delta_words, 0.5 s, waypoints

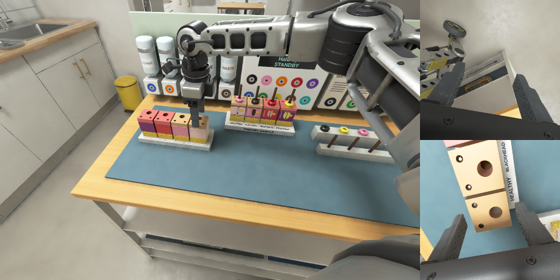R -35 321 427, 0 100 0, 18 0 98, 64. L -449 191 -74, 0 100 0, -63 0 78, 64. Base. Head -20 45. Camera 445, 0 71 71, 100 0 0

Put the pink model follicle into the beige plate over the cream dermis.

R right 95 up 22 tipaway 0 close 22 L right 0 E501500
